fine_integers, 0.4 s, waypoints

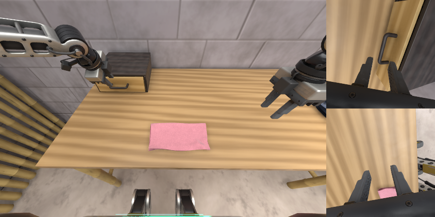R 356 -355 966, -1 0 -100, -100 -1 1, 40. L 547 244 952, 47 -1 -88, 88 -1 47, 31. Base. Head 0 48. Camera 119 0 1235, 67 0 -74, 0 -100 0
35573,-35469,96614,22300,-22048,-86,3976,54701,24379,95172,19543,19340,4830,3107,0,0,0,11,8390

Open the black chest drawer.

35540,-35470,96625,22302,-22045,-87,3883,60019,24392,87068,19542,19346,4832,3107,-14,2,2,11,8386
